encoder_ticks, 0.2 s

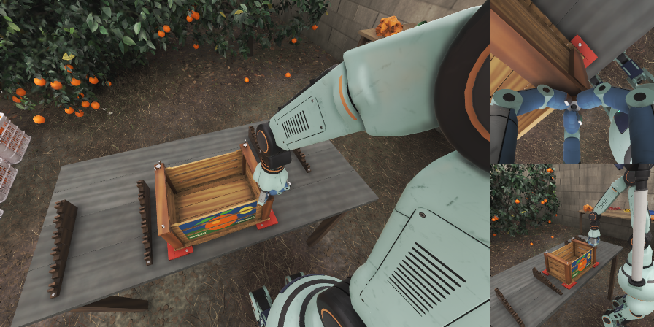R joints -5 1 135 -1 37 170, 307 26 182, 0 0 -100, -96 -27 0, 9, tips 0 -11 133, 12 7 132, -11 6 132. Torso joints 277. Base. Head -18 52. Camera 45 186 721, 59 -20 -79, -32 -95 0
1995,2058,3578,2036,2466,3978,9,0,-11,133,12,7,132,-11,6,132,277,0,0,2048,1838,2638

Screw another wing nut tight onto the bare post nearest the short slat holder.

1996,2055,3580,2037,2467,3978,0,0,-1,125,-1,0,121,2,-1,121,277,0,0,2048,1839,2638
